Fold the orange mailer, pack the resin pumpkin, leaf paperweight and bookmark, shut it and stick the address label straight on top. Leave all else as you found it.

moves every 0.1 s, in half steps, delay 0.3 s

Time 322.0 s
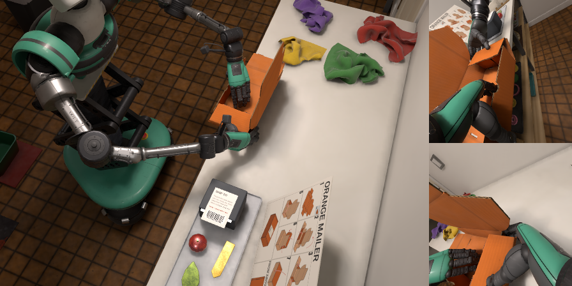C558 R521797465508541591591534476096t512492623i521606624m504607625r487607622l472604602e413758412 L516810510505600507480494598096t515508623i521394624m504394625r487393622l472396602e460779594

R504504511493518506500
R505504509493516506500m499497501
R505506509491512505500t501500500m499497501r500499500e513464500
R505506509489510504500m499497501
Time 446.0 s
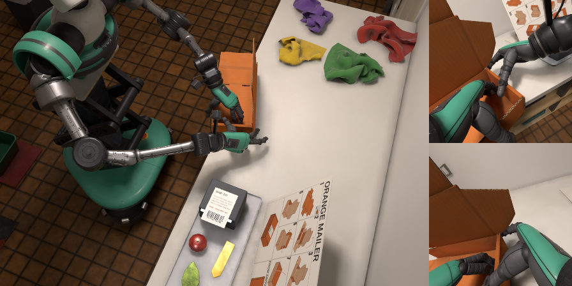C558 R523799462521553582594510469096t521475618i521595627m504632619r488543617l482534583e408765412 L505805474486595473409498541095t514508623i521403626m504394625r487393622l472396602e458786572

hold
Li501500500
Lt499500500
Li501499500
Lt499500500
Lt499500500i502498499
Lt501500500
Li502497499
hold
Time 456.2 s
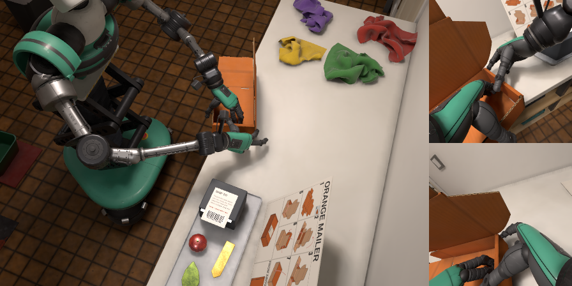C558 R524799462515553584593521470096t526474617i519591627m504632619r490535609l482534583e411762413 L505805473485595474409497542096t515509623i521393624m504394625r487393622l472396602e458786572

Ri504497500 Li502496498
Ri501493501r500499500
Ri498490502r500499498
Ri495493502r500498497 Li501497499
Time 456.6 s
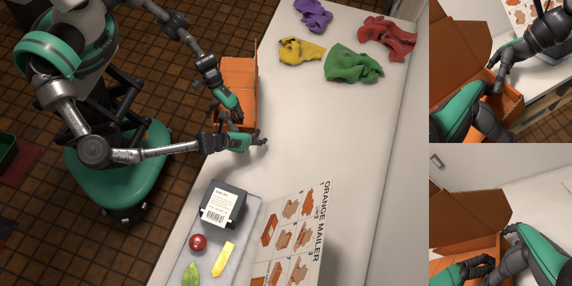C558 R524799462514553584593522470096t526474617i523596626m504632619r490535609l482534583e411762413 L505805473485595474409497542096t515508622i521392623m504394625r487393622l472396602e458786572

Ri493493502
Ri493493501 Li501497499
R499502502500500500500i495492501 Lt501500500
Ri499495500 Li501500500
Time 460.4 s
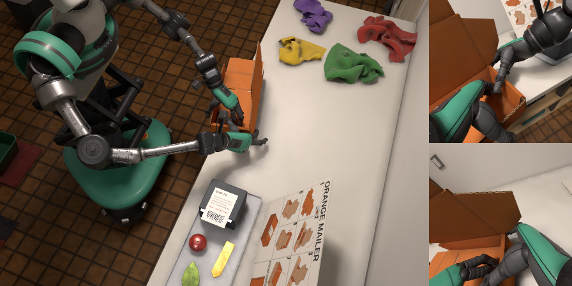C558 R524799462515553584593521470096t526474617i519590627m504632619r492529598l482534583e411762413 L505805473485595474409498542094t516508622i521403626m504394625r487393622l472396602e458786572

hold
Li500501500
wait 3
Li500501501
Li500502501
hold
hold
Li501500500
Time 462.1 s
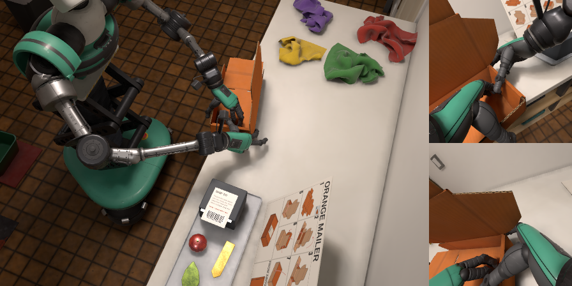C558 R524799462515553584593521470096t526474617i519590627m504632619r492529598l482534583e411762413 L505805473485595474409497542094t516508622i521404626m504394625r487393622l472396602e458786572

Li501499500
hold
Li501500500
Li501499500
Ri497502500r498510511
hold
Ri497503500r498510510 Li501500500
Ri499504500r498511510
Ri502504500r499512509 Li501500500
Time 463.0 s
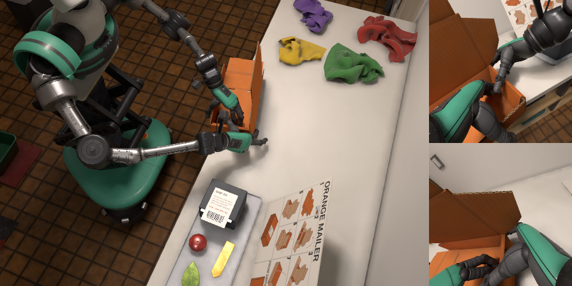C558 R524799462515553584593521470096t526474617i518591627m504632619r492530599l482534583e411762413 L505805473485595474409497542094t516508622i521403626m504394625r487393622l472396602e458786572

Ri505502500r499512509 Li500500501
Ri506501500r500513508
Ri506506498r500513507 Li500499500
Ri502507498r498511506
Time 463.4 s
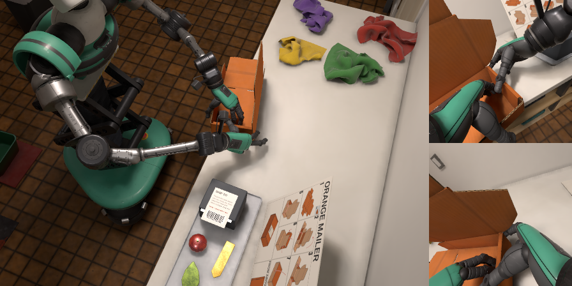C558 R524799462514553584593521471096t526474617i517599626m504632619r490541610l482534583e411762413 L505805473485595474409497542094t515508622i521403626m504394625r487393622l472396602e458786572

Ri498507498r497504504 Lt501500501i501498499
Ri495506498r499496501 Li501497499
Rr500491499
Rr501489496
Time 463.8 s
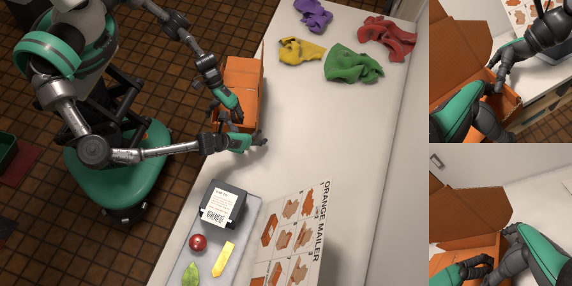C558 R524800462514553584593522470096t526474617i523603625m504632619r489553617l482534583e411762413 L505805473485595474409497542095t515508622i520402627m504394625r487393622l472396602e458786572

Rr503487492 Lt500499500
Rr503489492
Rr502495494 Li502499500
Rr500503499
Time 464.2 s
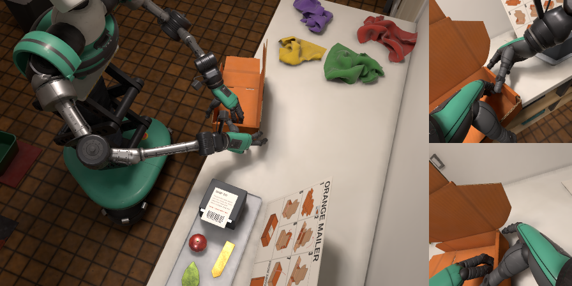C558 R524800462514553584593521470096t526474617i519608623m504632619r487547617l482534583e411762413 L505805473485595474409497542096t516509623i520400626m504394625r487393622l472396602e458786572

Rr499509503 Lt499502501
Rr500511506 Lt499504500i501500500
Rr500513508
Rr499512507 Lt500502500
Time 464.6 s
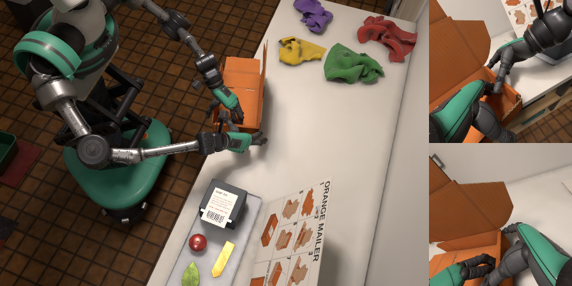C558 R524799462514553584593521470096t526474617i519608623m504632619r490538609l482534583e411762413 L505805473485595474409497542096t516508623i521400626m504394625r487393622l472396602e458786572

Rr497508505
Rr498501503
Rr499493500
Rr500491499 Lt500499501
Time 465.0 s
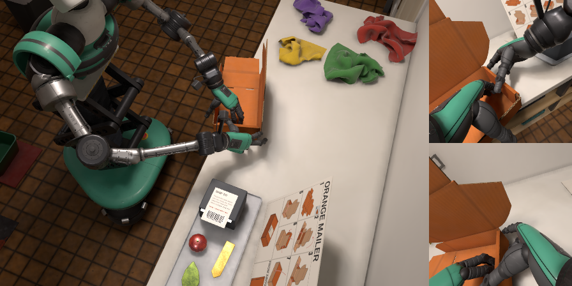C558 R524799462514553584593521470096t526474617i519609623m504632619r489551616l482534583e411762413 L505805473485595474409497542096t515512623i521399626m504394625r487393622l472396602e458786572

Rr502489495
Rr503488491 Li501501500
Rr503492493
Rr501498496
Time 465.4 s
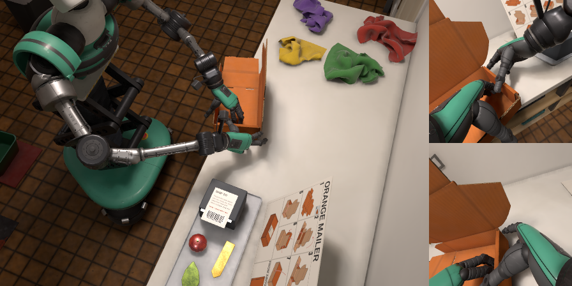C558 R524799462515553584593521470096t526474617i519609623m504632619r487549618l482534583e411762413 L505805473485595474409497542096t515513623i521400626m504394625r487393622l472396602e458786572

Rr500506501
Rr498510504 Li500501500
Rr500513508
Rr500513507 Li500502501
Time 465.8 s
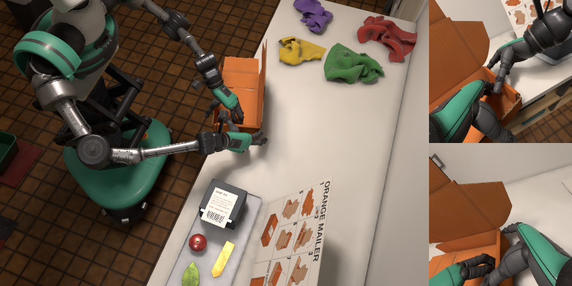C558 R524799462514553584593521470096t526474617i519609623m504632619r490538610l482534583e411762413 L505805473485595474409497542096t515512623i521401626m504394625r487393622l472396602e458786572

Rr500509506 Li500503501
Rr499503504 Li500502501
Rr499494501 Li501500500
Rr500490498
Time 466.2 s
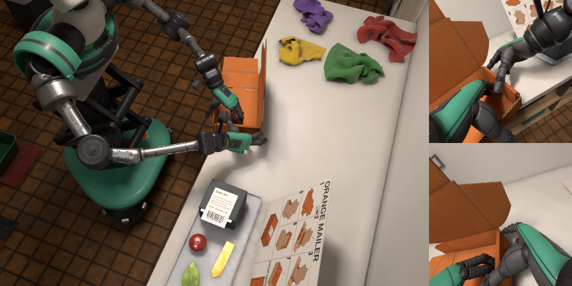C558 R524799462514553584593521470096t526474617i519609623m504632619r489550616l482534583e411762413 L505805473485595474409497542096t515512623i521402626m504394625r487393622l472396602e458786572

Rr501488494 Li501497499
Rr502488492
Li501497499
Rr500499497
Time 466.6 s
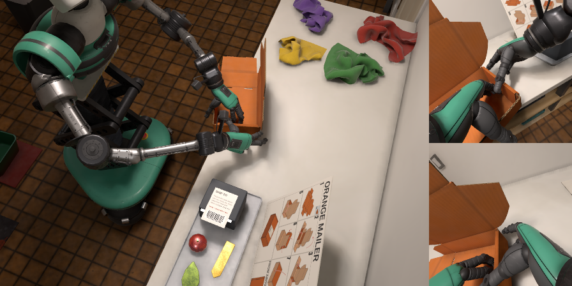C558 R524799462514553584593521470096t526474617i519609623m504632619r488549618l482534583e411762413 L505805473485595474409497542096t515512623i520404627m504394625r487393622l472396602e458786572

Rr499507500
Rr499508502
Rr498510505
Rr500512507 Li501500500
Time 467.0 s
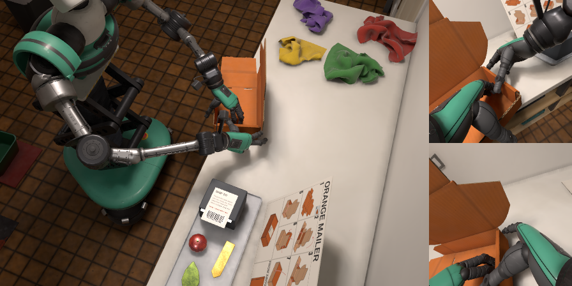C558 R524799462514553584593521470096t526474617i519609623m504632619r490538611l482534583e411762413 L505805473485595474409497542096t515512623i521402626m504394625r487393622l472396602e458786572

Rr501510506 Li501501500
Rr502504504
Rr501495501 Li501502501
Rr500492500
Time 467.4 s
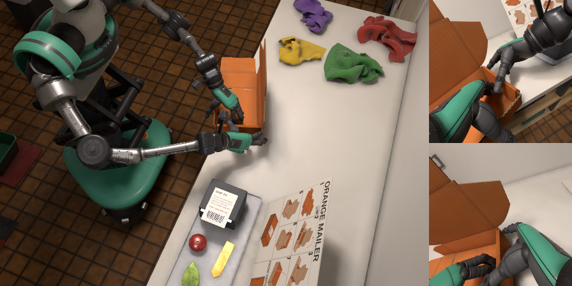C558 R524799462514553584593521470096t526474617i519609623m504632619r488549614l482534583e411762413 L505805473485595474409497542096t515512623i521401626m504394625r487393622l472396602e458786572

Rr499490497 Li501502501
Rr500488493 Li500501500
Rr501490493
Rr500497496 Li500499500
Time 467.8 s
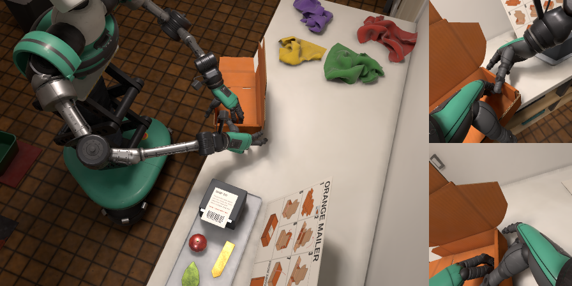C558 R524799462514553584593521470096t526474617i519609623m504632619r490549618l482534583e411762413 L505805473485595474409497542096t515512623i521404627m504394625r487393622l472396602e458786572

Rr499504499 Li501500500
Rr498508502 Li501499500
R499502502r498510505 Li501498499
R501502503r498513507 Li501498500
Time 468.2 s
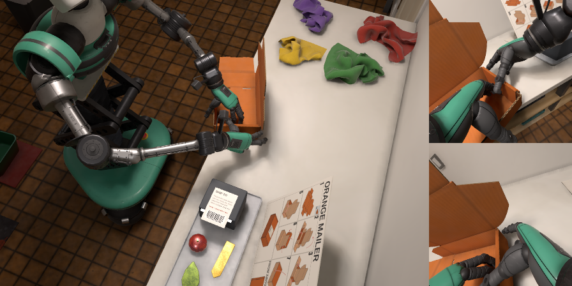C558 R524799462514553584593521470096t526474617i519609623m504632619r490538611l482534583e411762413 L505805473485595474409497542096t516512623i520405627m504394625r487393622l472396602e458786572

R500504504r500512507
R500504504r501507505
R500508504r502498502 Li501498499
R500510504r502491498
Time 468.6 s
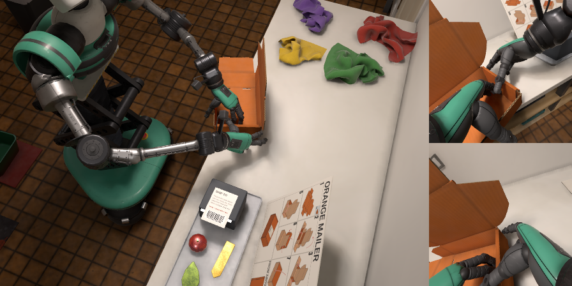C558 R524800462514553584593521470096t526474617i519609623m504632619r488548615l482534583e411762413 L505805473485595474409497542096t515512623i521404626m504394625r487393622l472396602e458786572

R501512503t501499500r501489495 Li501497499
R499512502t502500500r500487492 Li500499500
R499514502t502501501r500488492 L503498499
R499516502t503501501r500498497
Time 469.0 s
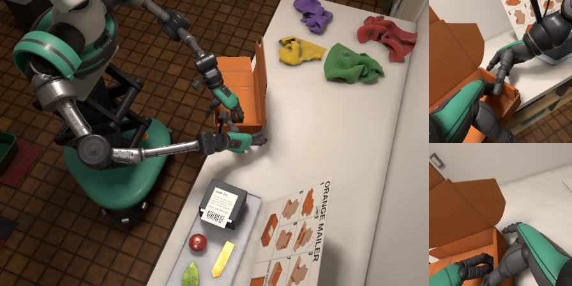C558 R524801463514553584593521470096t527474616i519609623m504632619r490552619l482534583e411763413 L505805473485595474409497542096t515512623i521404626m504394625r487393622l472396602e458786572

R499516502t502502501r499505502 L505500498i501498500
R499516502t504503501r499507504 L505500498
Rt505504501r499505503 Li501497499
Rt503505502 Li501496499
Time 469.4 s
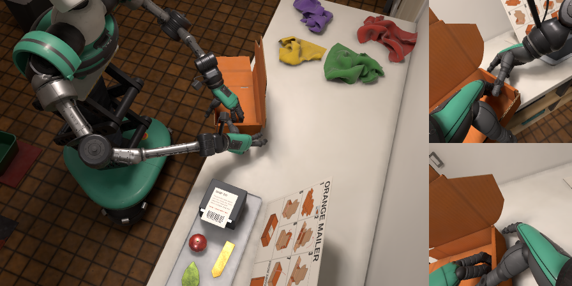C558 R524803463514553584593522471096t534473616i519609623m504632619r490538610l482534583e412764414 L505805473485595474409497542096t515512623i520404626m504394625r487393622l472396602e458785572

Rt503505502r500501501
Rt503505502 Lt499498500
R500504500t504505501 Li501497499
Rt501504502
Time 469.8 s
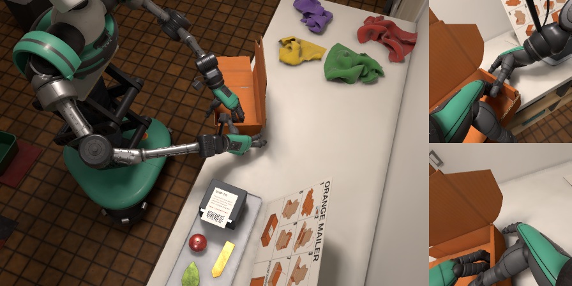C558 R524804463514553584593522471096t543474615i519609623m504632619r489545614l482534583e411765415 L506805473485595474409497542096t516513622i521403626m504394625r487393622l472396602e459785572

Rt496504502 L500500500
Rr500501500 Lt500501501
Rt496503502 Li501499500
Li501500500
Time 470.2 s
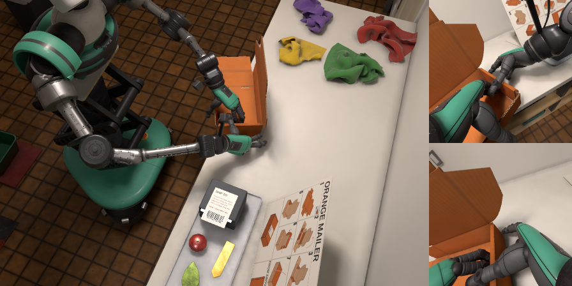C558 R524805463514553584593522471096t548480616i519609623m504632619r489546615l482534583e411765415 L506805473485595474409497542096t515511622i521401626m504394625r487393622l472396602e459785572

Rr500500501
hold
Lt501499500i501501500
Li501502501
Rt493499501r500499499 Li501503501
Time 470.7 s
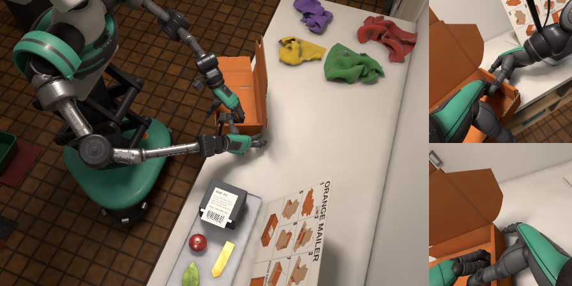C558 R524804463514553584593522470096t547480617i519609623m504632619r489547615l482534583e411765415 L506805473485595474409497542096t515513623i521401626m504394625r487393622l472396602e459785572

Rt491499502r500498498
Rt489501503 Li501500500
Rt489503504
Rt489504504 Lt499501500
Rt489504504r500500501
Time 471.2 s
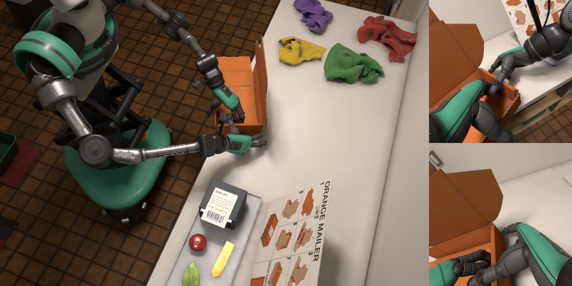C558 R524804463514553584593522470096t544478617i519609623m504632619r489545614l482534583e411764415 L506805473485595474409497542096t516512623i521404627m504394625r487393622l472396602e459785572

Li501498499
hold
Rt489501502r500502501 Lt500499501i501499500
Rt486500502r501502502 Li501501501
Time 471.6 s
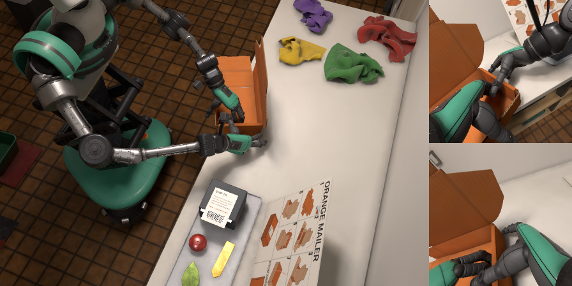C558 R524804463514553584593522470096t540480618i519609623m504632619r489545614l482534583e412764415 L506805473485595474409497542096t515513623i521403626m504394625r487393622l472396602e459785572

Rt485502502r501503502
Rt485503503 Lt500496501i501499500
Rr500502502
Rr499501502 Lt500495502i501497499
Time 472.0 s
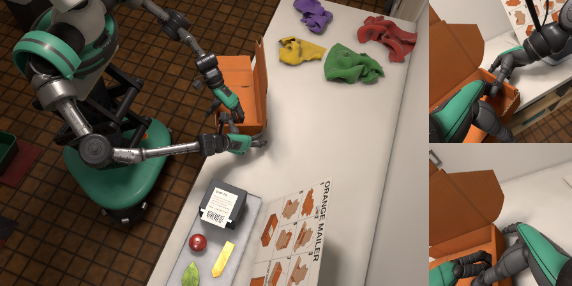C558 R524804463514553583593522470096t538479618i519609623m504632619r489546615l482534583e412764414 L505805473485595474409497542096t515515622i521403627m504394625r487393622l472396602e459785572

R499514502502498496500
R501518503503498495500 Lt500496502i500497499
R500520504502498492500
R500524504501498489500
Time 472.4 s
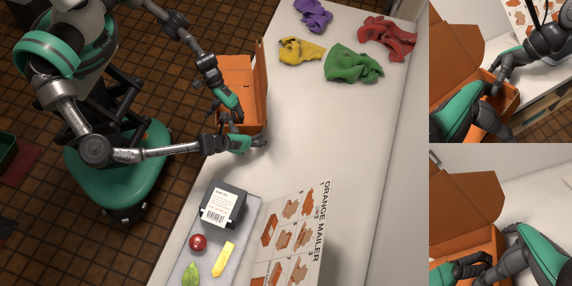C558 R524803463514554583593522470096t536479619i519609623m504632619r489546615l482534583e412764414 L505805473485595473409498542096t515512623i521403626m504394625r487393622l472396602e459785572

R500526504501498489500 Lt499500500i501498500
R500530504502498490500r500502500 L507502499i501499500
R499530506502498492500r500503501 Li501498500
R500530504r499505502 L510502498t499500500i501497499
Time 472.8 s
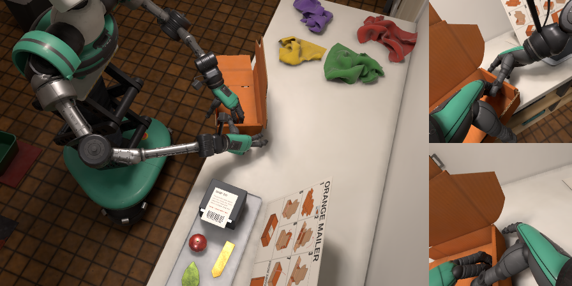C558 R525804463517553583593519470096t539478618i519609623m504632619r489544614l482534583e411765415 L505805473485595474409498542096t516510624i521402626m504394625r487393622l472396602e459785572

Rr499506503 Lt499500500
Rr498507504 L508502497t499500500i501496498
Rr499505504
hold
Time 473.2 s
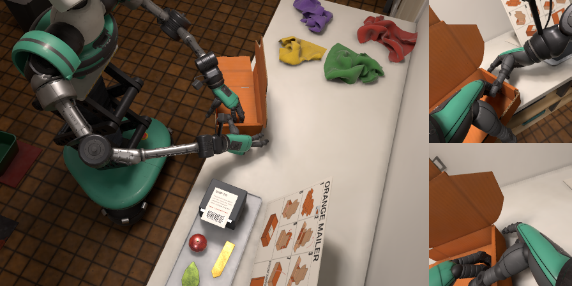C558 R525804463518552584594517470096t542476616i519609623m504632619r489546614l482534583e411766415 L506805473485595473409498542096t515512623i521403626m504394625r487393622l472396602e459785572

Li500497500
Li500498500
Rr501493497 Li500499500
Rr502491495
Rr502489494 L510502498i501500500
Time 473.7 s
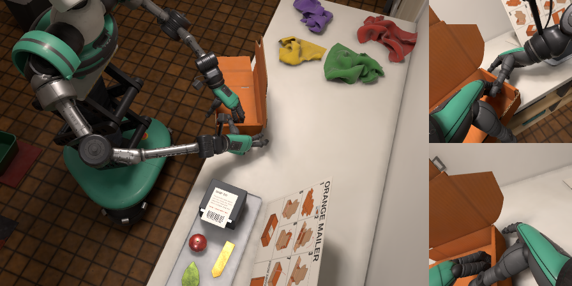C558 R525804463518552584594517470096t542476616i519609623m504632619r488549616l482534583e411766415 L506805473485595474409498542096t515513623i520402626m504394625r487393622l472396602e459785571

Rr501489494
Rr500495497 L510502498i501500500
Rr500502502 L510502498t499498501
L512502499i501500500
Rr498512507
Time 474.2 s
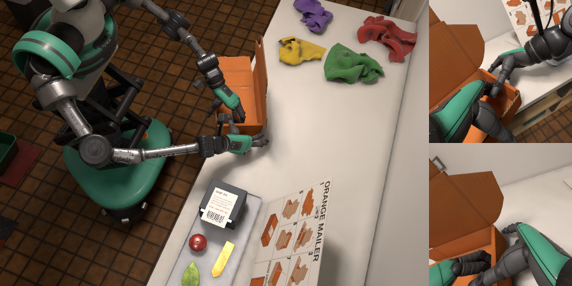C558 R525804463518552584594517470096t542475616i519609623m504632619r490539611l482534583e411766415 L506805473485595473409498542096t515513623i521403626m504394625r487393622l472396602e459785571

Rr498513508 Lt500497501
Rr497513508 Lt500496501i500500501
Rr495513507
Rr496511505 Lt500498501
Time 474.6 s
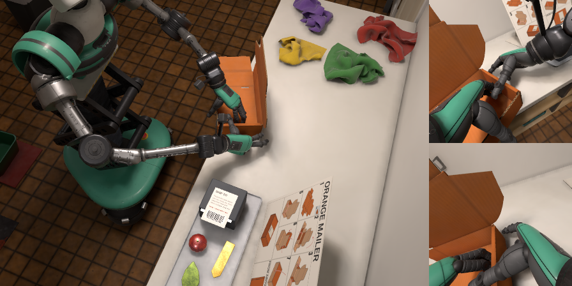C558 R525804463517552584594517470096t542475616i519609623m504632619r490540611l482534583e411766415 L507805473485595473409498542096t514514622i521404626m504394625r487393622l472396602e459785571

Rr499505502 Li500499499
Rr504487493 Li500497499
R496528503r504487493 Lt500499500i500495498
Rr503487492 Lt500499500i500492498
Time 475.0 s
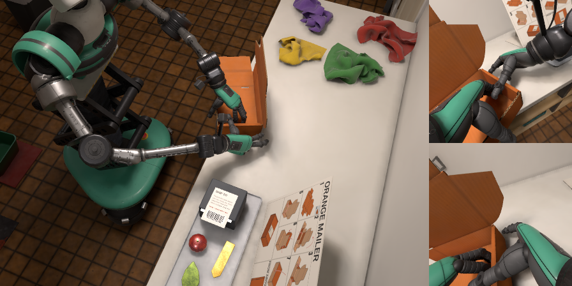C558 R525804463517552584594517470096t542475616i519609623m504632619r485555620l482534583e411766415 L507805473485595473409498542096t515510623i521405627m504394625r487393622l472396602e459785571

Rr502488492 Li501491498
Rr501490493 Li501491498
Rr501496499 Lt499501500i502491497
Rr500505505 Li502491496
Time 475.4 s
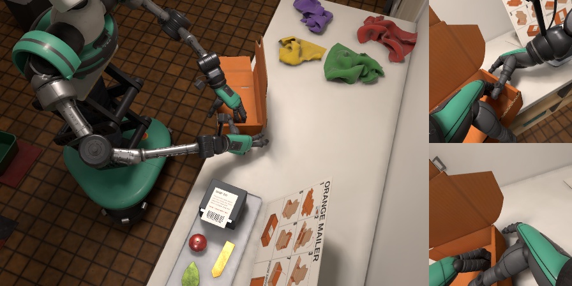C558 R525804463518552584594517470096t542475616i519609623m504632619r488545614l482534583e411766415 L507805473485595473409498542096t515511623i520403626m504394625r487393622l472396602e459785571

Rr499508506 Li503491496
Rr499513508
R498524504r499513508 L504502495i504490496
R499522506r499514508 L503502493
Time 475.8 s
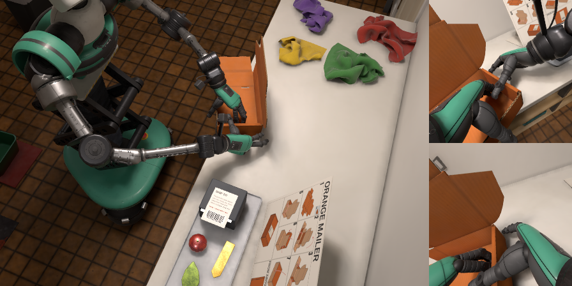C558 R525804463517551584594518470096t542475616i519609623m504632619r490537609l482534583e411766415 L507805474485595474409497542096t516513623i519398625m504394625r487393622l472396602e459785571

R500518509r498513507 L502502492t499497501i504490496
R500514509501498494500r497511506 L500502491i505489495
R502514510r497506504
Li506489495
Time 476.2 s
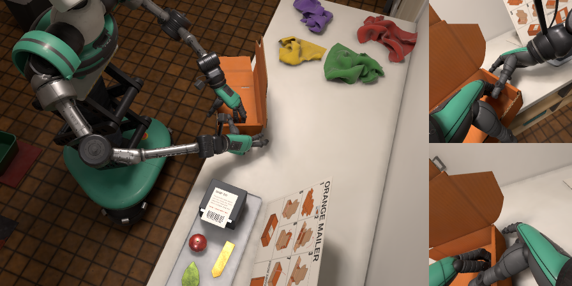C558 R525804463517552584594517470096t542476616i519609623m504632619r489547615l482534583e411766415 L507805474485595474409497541096t515513623i519397625m504394625r487393622l472396602e459785571

R500518509
L502502492t500498500i507488495
hold
Li508488495
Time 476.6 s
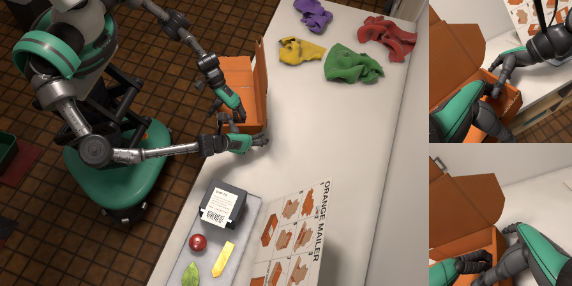C558 R525803463518552583594517470096t538477617i519609623m504632619r487552617l482534583e411766415 L507805473485595474409497541096t515512623i519396625m504394625r487393622l472396602e459785571

Lt500501500i508488495
Li508488495
Lt500501499i508487494
Li509488494
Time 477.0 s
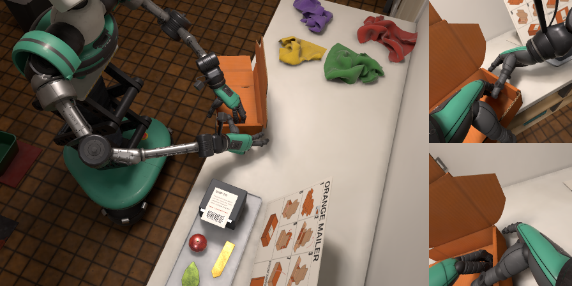C558 R525803463518552583594516470096t537477618i519609623m504632619r486552617l482534583e411766415 L507805474486595474409497541096t515511623i520395625m504394625r487393622l472396602e459785571

hold
Lt500501500
Lt500500501
Lt500498501
Li509487494
Lt500496501
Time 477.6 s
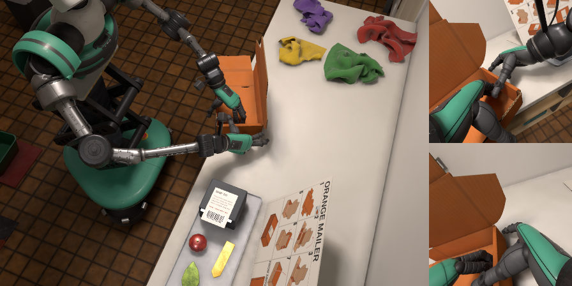C558 R525803463518552583594516470096t537478618i519609623m504632619r486552617l482534583e411766415 L507805474486595474409497540096t515512622i520395624m504394625r487393622l472396602e459785571

hold
R499522511 Lt500498500
R498526510 L504500491t500498500
R498530510 L505500494
R498534510 L507500494t499499500
R496538509 Li509488494
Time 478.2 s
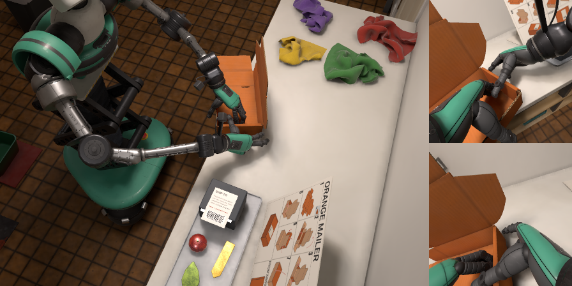C558 R525803463518552583594516470096t537478618i519609623m504632619r486552617l482534583e411766415 L507805474486595474409497540096t516509623i521394624m504394625r487393622l472396602e459785571

R496542509 L508500493t499499500
R497544507 Li508488494
R495546506r503489495
Rr503488493 Li507487494
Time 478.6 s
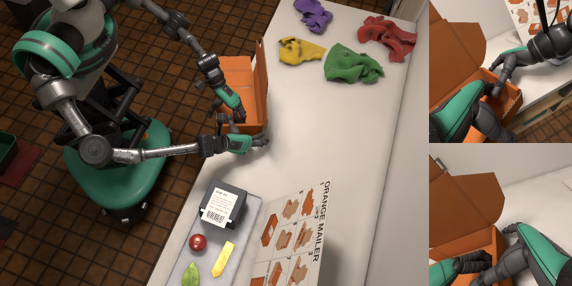C558 R525804463518552584594516469096t541477617i519609623m504632619r486553618l482534583e411766415 L507805474485595474409497541096t516509623i522394624m504394625r487393622l472396602e459785571

R494542508r503487492 Lt499499501i506487494
Rr502488491 Lt499498501
Rr500492495
Rr500499501 Lt499498500i505488494
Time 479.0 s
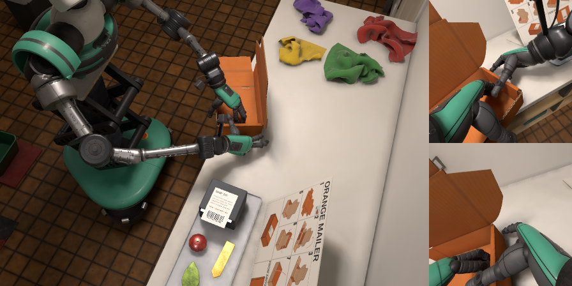C558 R525805463518552584594517470096t546475614i519609623m504632619r489545614l482534583e412767416 L507805474485595474409497541096t516509623i522395624m504394625r487393622l472396602e459785571

Rr499506506
Rr499510507
Rr497513509 Lt499500500i505489495
Rr497513508
